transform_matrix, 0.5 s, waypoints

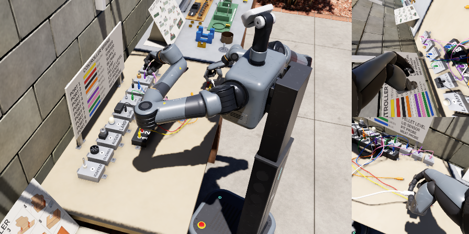R 385 -324 75, -8 29 -95, 97 26 0, 0, tips 16 33 107, 25 55 108, 6 45 63, -14 43 57. L 550 63 308, 50 37 -79, -59 81 0, 25, tips 17 -26 124, 25 -68 125, 6 -68 125, -13 -40 67. Base. Camera -343 1288 1361, 38 -64 -66, -85 -53 3
right matrix: -0.243 0.967 -0.080 0.385 0.923 0.256 0.289 -0.324 0.300 -0.004 -0.954 0.075; gripper: 0.000; thumb: 0.016 0.033 0.107; index: 0.025 0.055 0.108; middle: 0.006 0.045 0.063; ring: -0.014 0.043 0.057
left matrix: -0.636 -0.588 0.500 0.550 -0.461 0.809 0.366 0.063 -0.619 0.002 -0.785 0.308; gripper: 0.025; thumb: 0.017 -0.026 0.124; index: 0.025 -0.068 0.125; middle: 0.006 -0.068 0.125; ring: -0.013 -0.040 0.067
base: 0.000 0.000 0.000

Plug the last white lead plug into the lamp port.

right matrix: -0.301 0.912 -0.279 0.434 0.646 0.410 0.644 -0.218 0.702 0.014 -0.712 0.150; thumb: 0.019 0.044 0.103; index: 0.024 0.046 0.103; ring: -0.013 0.043 0.057
left matrix: -0.644 -0.582 0.496 0.539 -0.458 0.813 0.359 0.008 -0.613 0.004 -0.790 0.312; middle: 0.006 -0.067 0.125; ring: -0.013 -0.040 0.066
